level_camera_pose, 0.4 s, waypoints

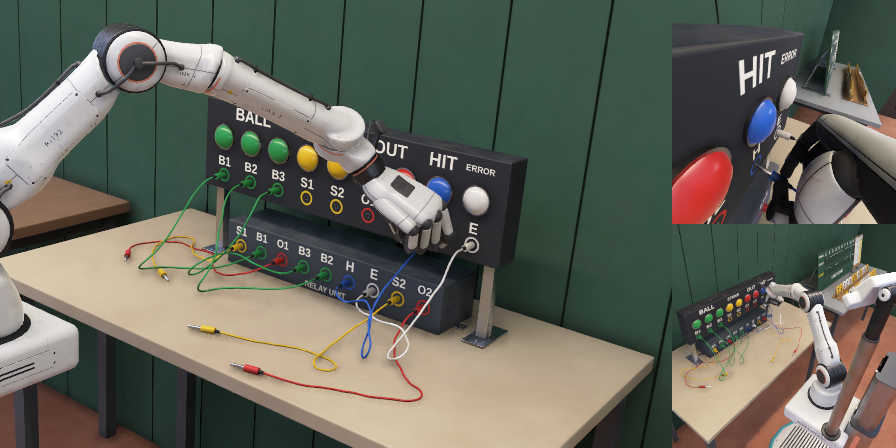R 211 575 1677, 22 91 36, 85 1 -53, 0, tips 28 51 155, 26 78 156, 10 64 89, -14 62 79, -31 60 71. Base. Camera 755, 2 30 95, 100 -7 0
R553644669522591536585501447000t500500500i500500500m500500500r500500500l500500500 B500500500

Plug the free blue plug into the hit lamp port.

R553642670522591536585500447000t500507497i501494497r499500500
